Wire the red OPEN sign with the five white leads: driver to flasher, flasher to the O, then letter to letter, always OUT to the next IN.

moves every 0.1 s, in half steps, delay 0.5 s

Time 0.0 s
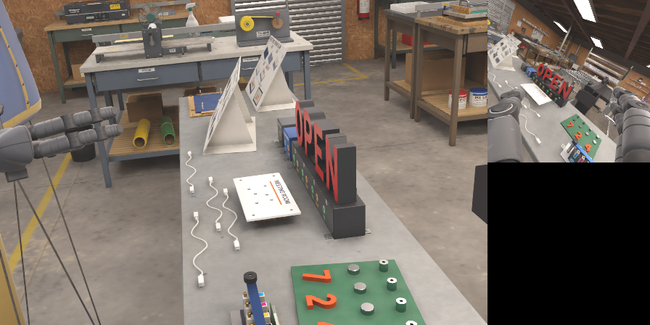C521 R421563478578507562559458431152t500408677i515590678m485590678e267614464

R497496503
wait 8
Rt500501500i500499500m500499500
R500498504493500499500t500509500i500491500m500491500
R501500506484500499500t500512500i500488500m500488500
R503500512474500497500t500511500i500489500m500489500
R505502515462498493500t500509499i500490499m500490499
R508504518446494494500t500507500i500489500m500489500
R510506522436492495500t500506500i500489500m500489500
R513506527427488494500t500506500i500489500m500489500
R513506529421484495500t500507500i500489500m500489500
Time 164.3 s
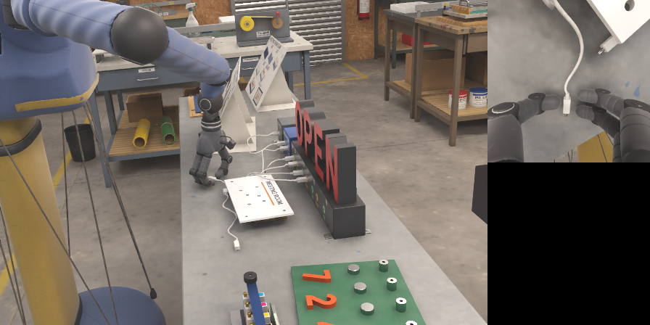C521 R459661640493600505437500422024t500476658i515522659m485523660e436531542

Ri500497502m500495500
Rt500503500i500496501m500495500
R496500502t500503500i500496501m500495500
R496498502t500503500i500496501m500495500
Rt500503500i500496501m500495500
R499500503t500501500i500496501m500498500
Rt500499500i500496501m500500499
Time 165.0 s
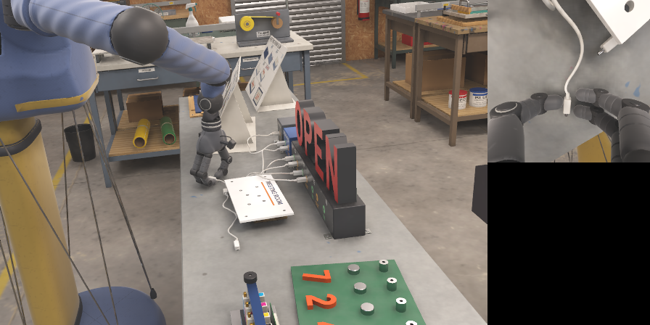C521 R459661640494600505437500422016t500480659i515519659m485518660e436531542

Rt500502499i500499500m500497499
Rt500507496i500496498m500493496
R497498503t500513493i500493496m500489495
Rt500514492i500490495m500488494
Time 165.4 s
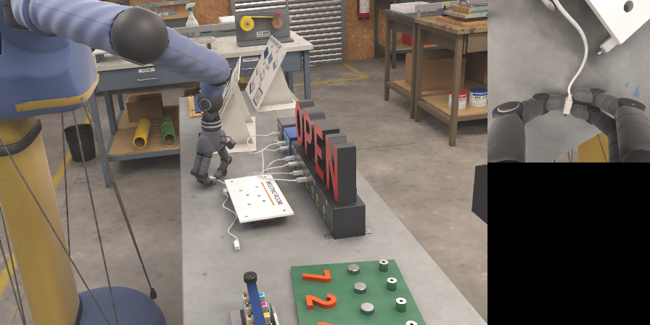C521 R459661640494600506437500422009t500483659i515515659m485513661e436531542

Rm500488494
Rm500487494
Rt500514492
hold
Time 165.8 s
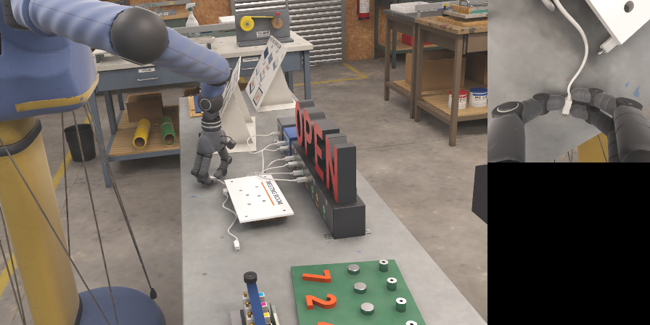C521 R459661640494600506437500422006t500484658i515513659m485512660e436531542

hold
R498496501
R499492503
R501486502
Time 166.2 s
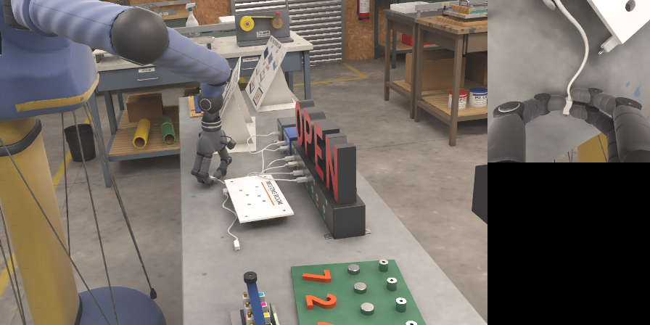C521 R459661640493600506437500422005t500485658i515512659m485512660e436531542

R504478498500502500500
R506468495499508498500
R513456490499514494500
R521444484499524489500
R526436479500534487500
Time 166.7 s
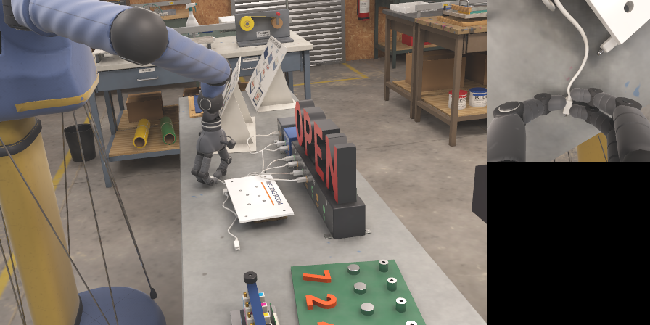C521 R459660640493600506437500422005t500485659i515512659m485512660e436530542

R534432473501546484500
R545434464501558484500e455474466
R553442458504566485500e457472469
R563454455506572489500
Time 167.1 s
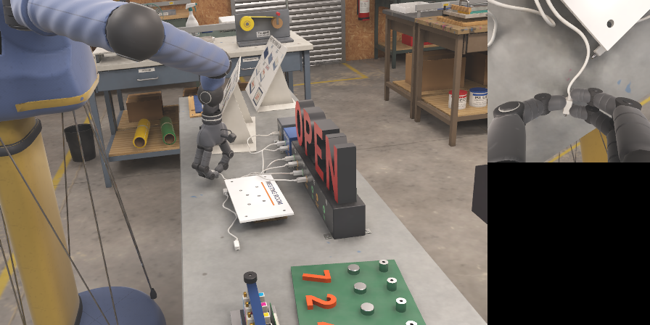C521 R461654638496600506433502426005t500485659i515512659m485512660e433528539

R568470451511576495500
R572486447516576501500
R574502441520574506500
R573516438524574509500e469510481
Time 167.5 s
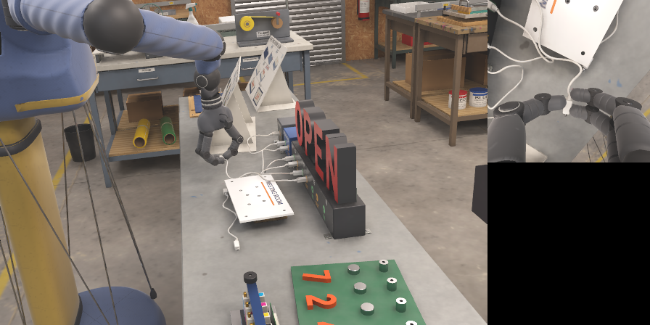C521 R471638631511599506409513459005t500485659i515512659m485512660e422520530

R568526433527572512500e470514483
R567530431533570513500e467520482
R563536431537568518500e474522486
R559540433537564523500e487522495
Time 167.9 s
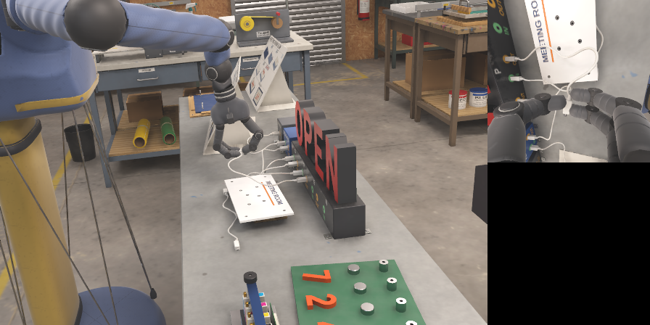C521 R488633619516598508403514517005t500485659i515512659m485512660e416520526

R550540442533556524500
R541536450531546525500
R529530462526536523500
R521520475520528519500
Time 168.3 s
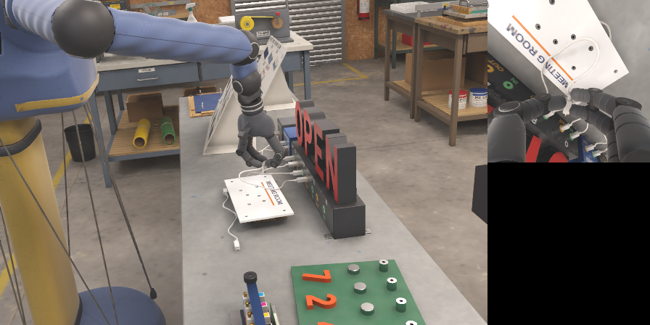C521 R504640604512597522426494567005t500485659i515512659m485512660e411523523

R510514484513518514500
R503508492509508509500
R500502500503504503500
hold
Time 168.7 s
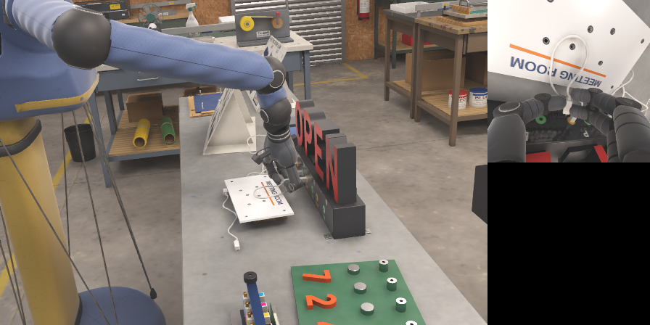C521 R514649592505590542463462585005t500485659i515512659m485512661e413529525

hold
R498496501t500515491i500489495m500485492
R503496501t500516490
R506496504i500488494
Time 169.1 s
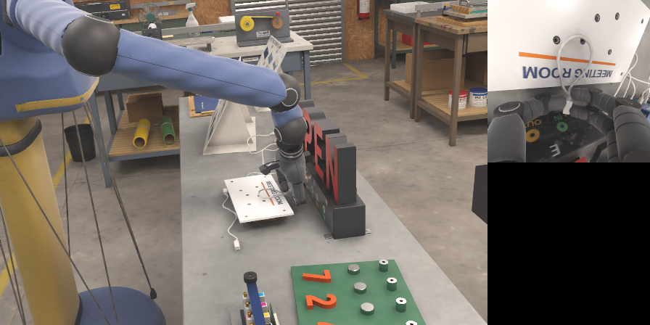C521 R517652589501586551477451584005t500485659i515512659m485512661e415531526

R509496505
R510496502
R510496502
R509496505
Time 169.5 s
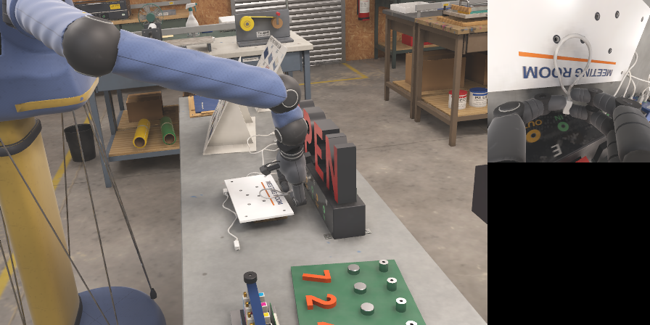C521 R517652589502586550477451584004t500485659i515511659m485512661e415531526

R509496505
R508496503
R508496503
R508496503
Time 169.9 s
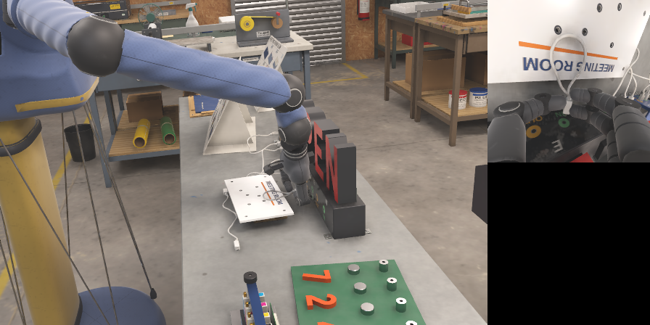C521 R520652589502586550477451584004t500485659i515511659m485512661e417532527

R506496504
R505496502
R506496504
R508496503
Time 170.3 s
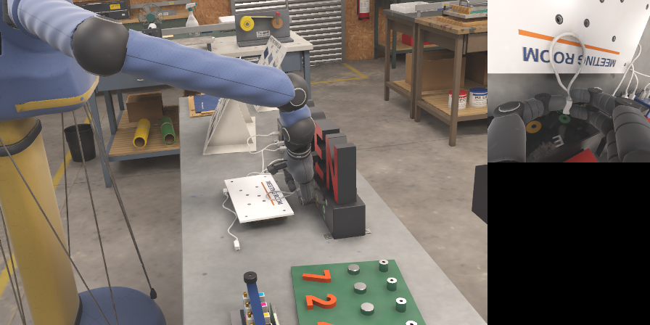C521 R522652589502586550477451584004t500485659i515511659m485512661e419532529

R509496505
R511496504
R511496504
R513496505
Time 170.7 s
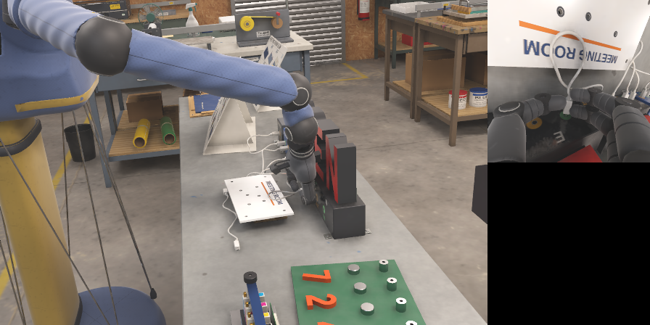C521 R524652590502586550477451584004t500485659i515511659m485512661e421532530

R514496507
R513496505
hold
R509494505
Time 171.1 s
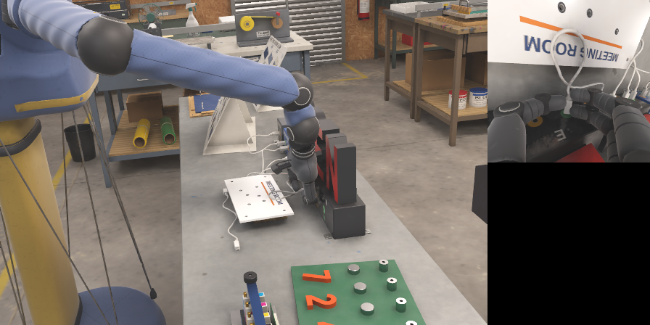C521 R524652589502586550477451584004t500485659i515511659m485512661e421532530

hold
hold
R503494503
R499494503
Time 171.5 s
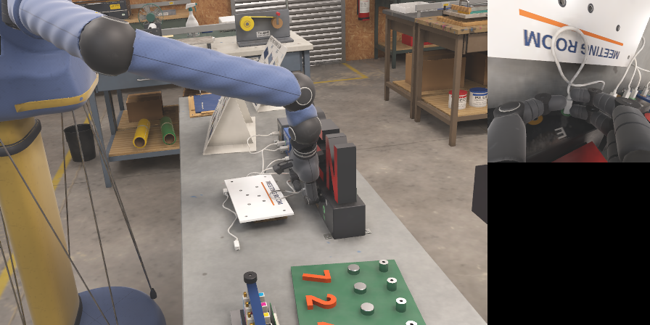C521 R525652590502586550477451584004t500485659i515511659m485512661e422533531

R495494503
R495494503
hold
hold
Rt500515491i500490495m500486493
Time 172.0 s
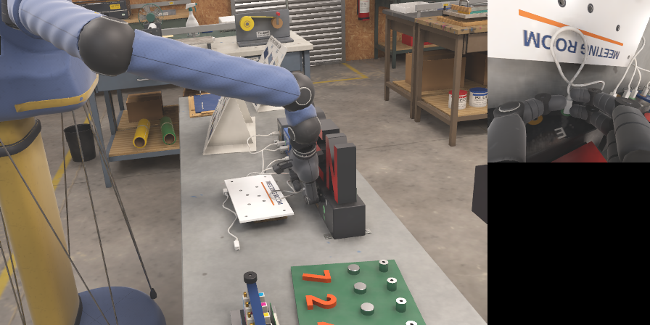C521 R525652590503586550477452584004t500485659i515511659m485512661e422533531

R495496503t500506495i500499498m500496496
Rt500495499i500508501m500507499
Rt500491500i500511501m500511499
Rt500491501i500511502m500511500
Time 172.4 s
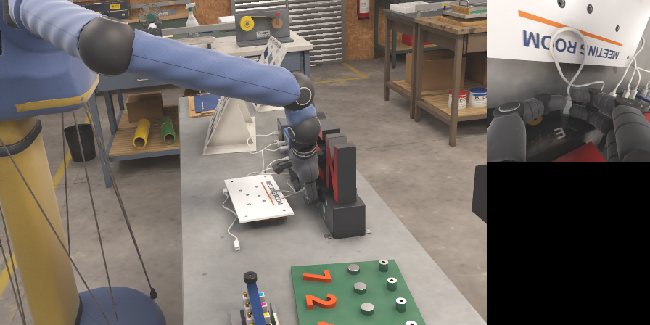C521 R525652590503586550477451584004t500485659i515511659m485512661e421533530

Rt500494501i500507501
Rt500498500i500502500m500502500
hold
hold
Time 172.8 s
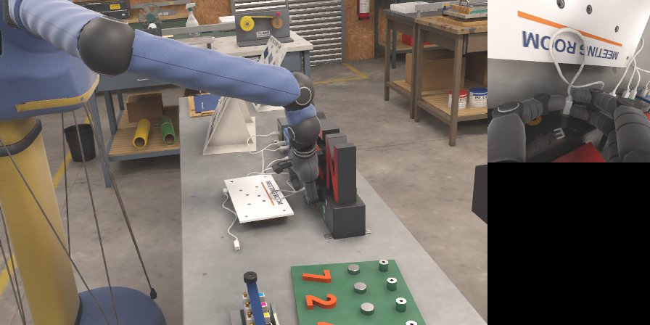C521 R525652590502586550477451584013t500481658i515517659m485516660e421533530

hold
R496494502
R496492500
R492488497498500496500
R483480492495500494500
R472472487488502492500
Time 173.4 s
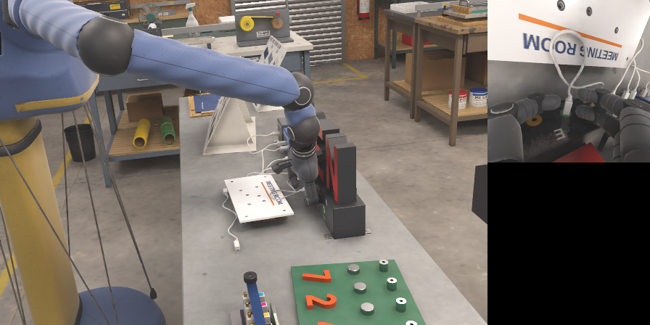C521 R525652590502586550477451584025t500475659i515523660m485523660e421533530

R460464485482506489500e449474466
R449462480476510487500
R443460471472516487500
R438464462469526486500
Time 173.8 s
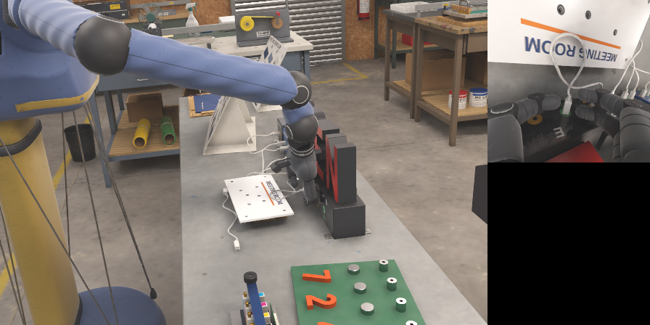C521 R523650589504587549476454585025t500475659i515523660m485523660e418531528

R440470455469536486500
R442478450473548488500
R447488443477556489500
R452496439482562491500
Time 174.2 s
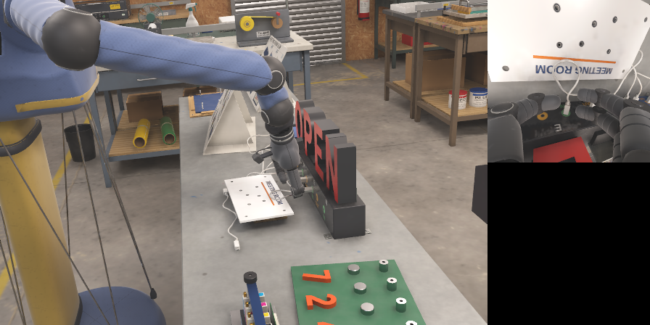C521 R513643583516593532480472594025t500475659i515523660m485523660e403525519

R455502435490566492500
R455506432497568495500
R455510431505568497500
R456514428511568504500
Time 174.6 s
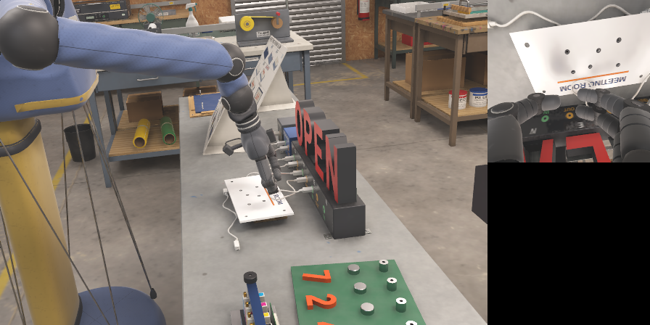C521 R503638572530595507507490599025t500475659i515523660m485523660e390523513

R456520430518570509500
R460522433520568515500
R463520435520562519500e509498500
R468516444517554518500e517496503
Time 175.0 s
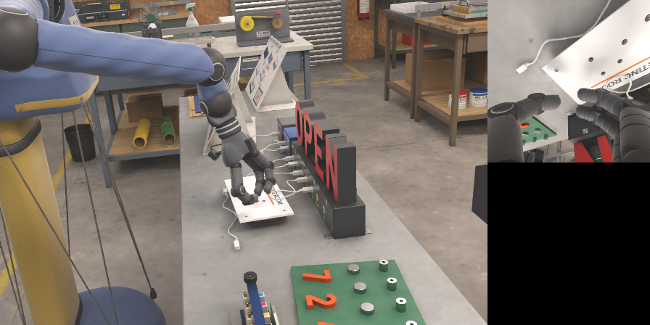C521 R493640557533593486554493584025t500475659i515523660m485523660e381523510

R475512456512544516500
R481508469506532513500
R484504481504520509500
R491500491503512505500
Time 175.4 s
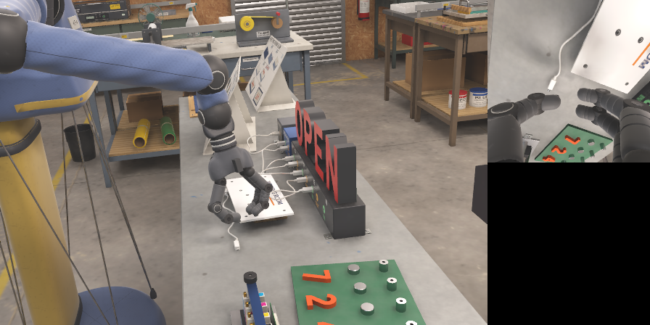C521 R483645539515598487592492539025t500475659i515523660m485523660e378523509

hold
hold
hold
R496502506
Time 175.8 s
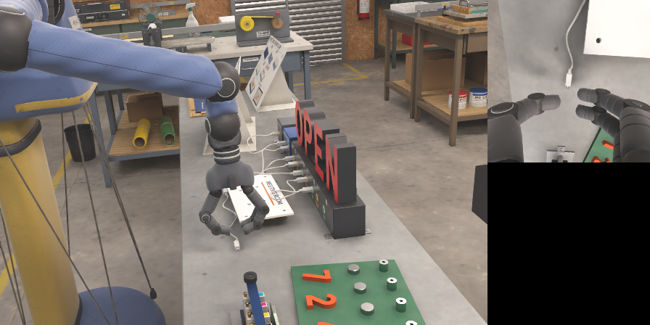C521 R479648531503600491599498515025t500475659i515523660m485523660e380522510

R497510512
R498522523
R498530529
R497534532498500501500
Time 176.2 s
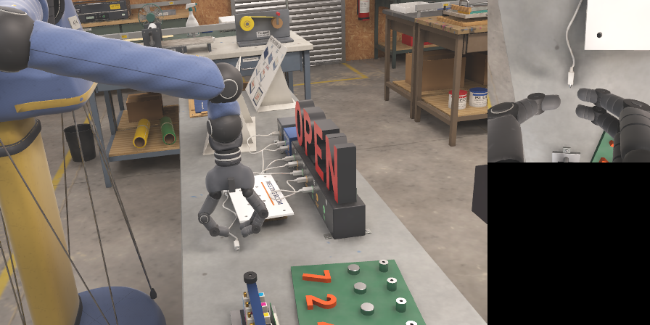C521 R478648530501600492599500511025t500475659i515523660m485523660e380523510

R496536530
R497530521
R495520513
R497510508
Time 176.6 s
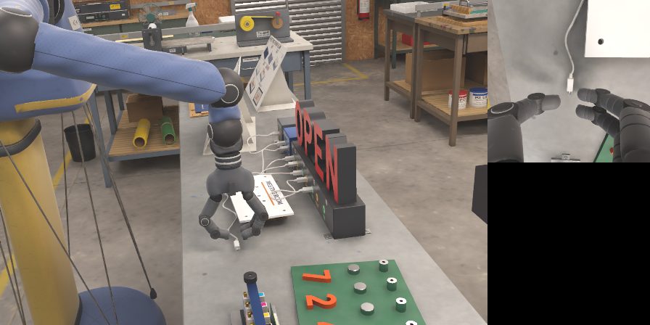C521 R478653534501600492599500511025t500475659i515523660m485523660e382523511

R497506503
Ri500501502
hold
Rt500500501i500502503
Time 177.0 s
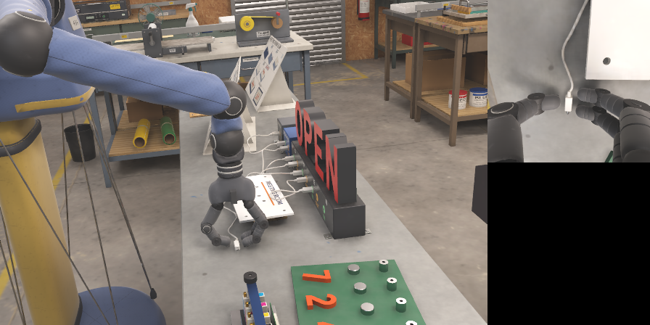C521 R478660539500600491599501511025t500475659i515523660m485523660e387526512

Rt500501501
Rt500504501i500499503m500496500
R496502502t500505500i500497502m500495500
R496500502
Rt500503500i500497501m500495500
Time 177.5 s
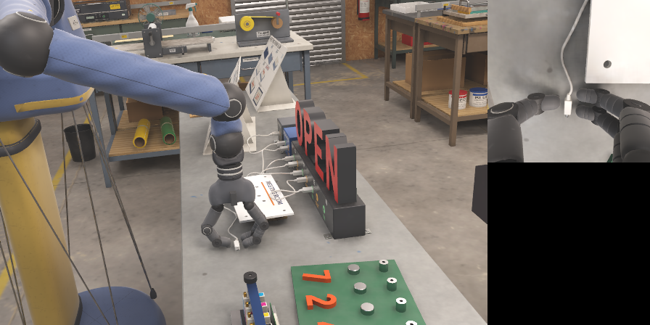C521 R478661539501600492599500511024t500476658i515521658m485523660e387526512

R495498503t500503500i500497501m500495500
Rm500495500
Rt500503500i500497501m500495500
Rt500504500i500497501m500495500
Rt500499500i500497501m500501500
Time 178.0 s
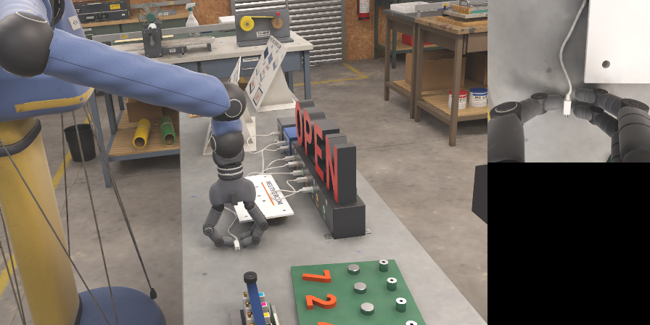C521 R478661539501600492599500511015t500481658i515518658m485518660e387526512

Ri500496501
R496500500
Ri500496501
Ri500496501
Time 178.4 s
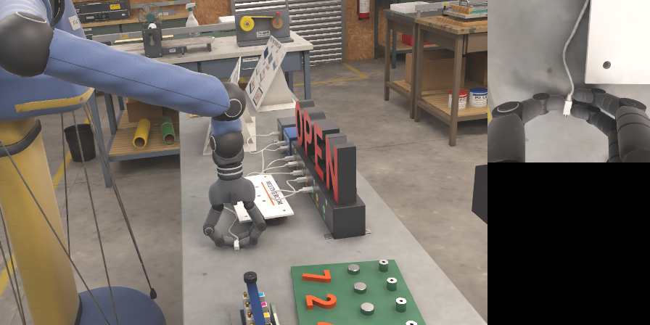C521 R478661539501600492599500511009t500483659i515515659m485513660e387526512

Ri500496501
Ri500496501
Ri500496501
Ri500496501
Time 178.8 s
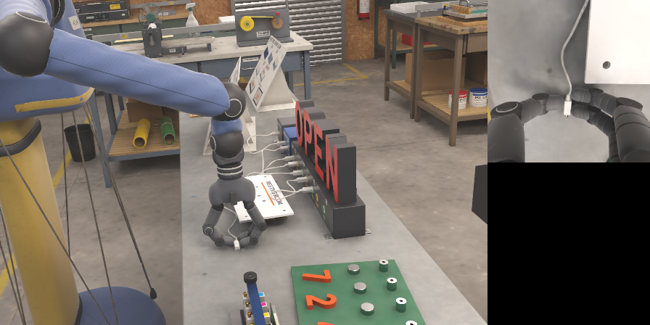C521 R478661539501600492599500511010t500482658i515512659m485515660e387526512

R496498500i500495501
hold
R496500502t500502500i500499500
Rt500507497i500496497m500495497
